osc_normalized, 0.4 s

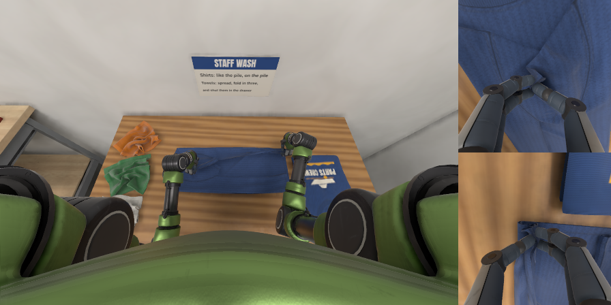R 513 -322 857, 0 0 -100, -98 -17 0, 0, tips 0 -7 142, 12 9 144, -12 10 145. L 402 191 869, 0 0 -100, 92 -39 0, 0, tips 0 5 141, 12 -8 144, -12 -7 144. Base. Head 0 63. Camera 95 0 1663, 45 0 -89, 0 -100 0

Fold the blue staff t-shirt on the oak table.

[-0.006, 0.000, -0.006, 0.000, 0.000, 0.000, 1.00, 0.000, 0.000, 0.000, 0.000, 0.000, 0.000, 0.000, 0.000, 0.000, -0.005, 0.000, -0.025, 0.000, 0.000, 0.000, 1.00, 0.000, 0.000, 0.000, 0.000, 0.000, 0.000, 0.000, 0.000, 0.000, 0.000, 0.000, 0.000, 0.000, 0.000]
